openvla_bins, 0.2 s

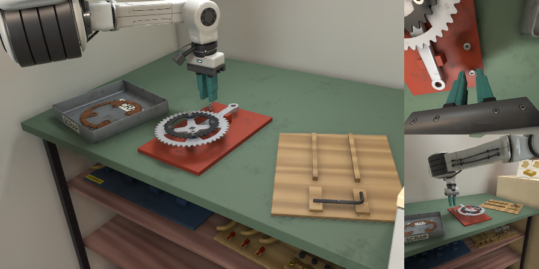R 18 -109 1262, 9 88 47, -77 -25 59, 21. Base. Camera 575, -9 -87 -48

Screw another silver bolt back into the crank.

128 129 129 128 127 127 56 128 128 128
